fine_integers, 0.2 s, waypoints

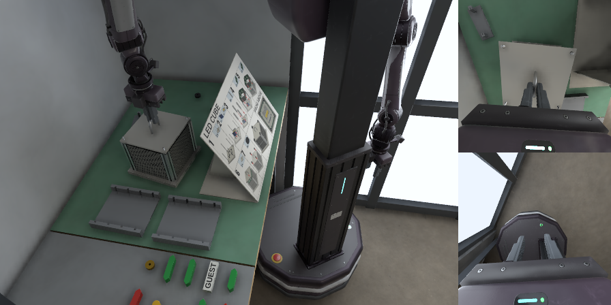R -40 -258 592, 0 0 -100, -100 0 0, 40. L 162 511 1018, 0 0 -100, -71 -71 0, 8. Base. Camera -733 555 1724, 66 -21 -72, -38 -92 -8
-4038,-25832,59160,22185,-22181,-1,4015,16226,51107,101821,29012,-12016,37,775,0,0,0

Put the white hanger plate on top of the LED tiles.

-4057,-25841,59155,22194,-22189,-4,4015,16214,51081,101439,29000,-12160,139,0,-4,2,-1
